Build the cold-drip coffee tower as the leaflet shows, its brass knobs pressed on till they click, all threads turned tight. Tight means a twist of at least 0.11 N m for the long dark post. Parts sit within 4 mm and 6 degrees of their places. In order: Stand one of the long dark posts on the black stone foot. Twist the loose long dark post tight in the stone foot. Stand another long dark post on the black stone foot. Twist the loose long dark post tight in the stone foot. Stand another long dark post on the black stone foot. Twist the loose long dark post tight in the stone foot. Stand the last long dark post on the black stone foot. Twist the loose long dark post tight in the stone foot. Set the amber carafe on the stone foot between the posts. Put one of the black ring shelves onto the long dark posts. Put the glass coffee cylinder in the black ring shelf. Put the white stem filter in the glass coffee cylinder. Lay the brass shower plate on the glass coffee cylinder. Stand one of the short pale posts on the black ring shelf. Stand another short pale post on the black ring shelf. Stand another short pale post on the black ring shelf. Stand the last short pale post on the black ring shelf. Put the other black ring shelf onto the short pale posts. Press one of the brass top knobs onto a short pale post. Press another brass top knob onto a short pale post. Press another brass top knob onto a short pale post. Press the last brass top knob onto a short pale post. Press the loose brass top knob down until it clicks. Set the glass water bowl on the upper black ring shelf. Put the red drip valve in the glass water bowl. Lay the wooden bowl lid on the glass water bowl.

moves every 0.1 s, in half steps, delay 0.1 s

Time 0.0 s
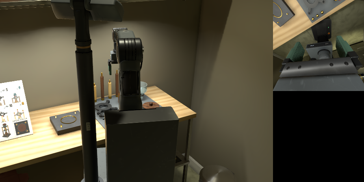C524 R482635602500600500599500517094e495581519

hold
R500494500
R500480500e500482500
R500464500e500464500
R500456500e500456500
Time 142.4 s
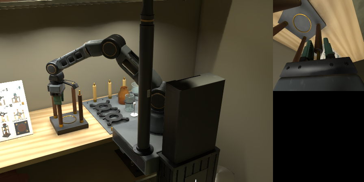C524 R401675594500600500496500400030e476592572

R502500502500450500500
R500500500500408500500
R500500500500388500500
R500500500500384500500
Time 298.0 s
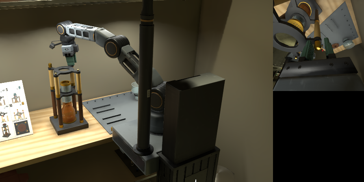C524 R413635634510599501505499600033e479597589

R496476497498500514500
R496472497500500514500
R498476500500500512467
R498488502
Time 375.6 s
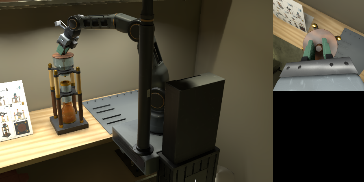C524 R404612615448582524542500591033e507571567

hold
R500486500
R502464500498500500540
R509458497500500500540
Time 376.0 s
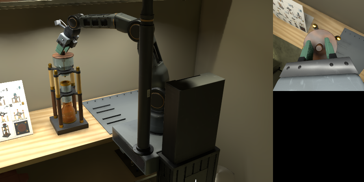C524 R405608615448582524542501591044e507571567

R519466493500500500540
R542474480500500500540
R568480467500500500532
R588484458
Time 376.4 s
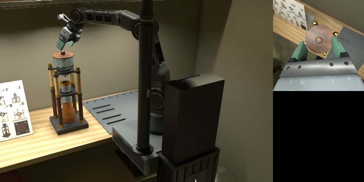C524 R414602611448582524542501591080e516568562

R595484453
R596486455
R595486455
R579488462
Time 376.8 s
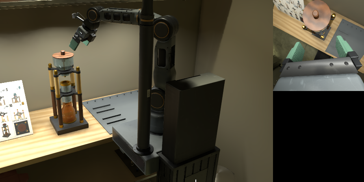C524 R432600602447582524542501591094e532567555

R555492472
R529496486
R511498496
hold
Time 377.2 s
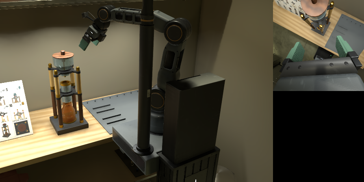C524 R443598597448582524542501591094e545568549

hold
hold
hold
hold
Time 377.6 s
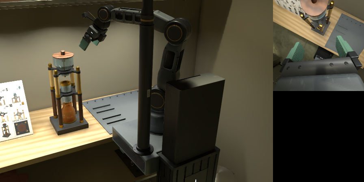C524 R443598597448582524542501591094e545568549

hold
hold
hold
hold
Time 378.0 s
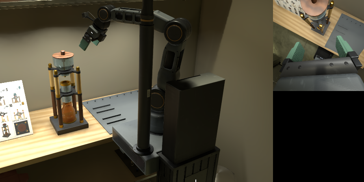C524 R443598597448582524542501591094e545568549

done
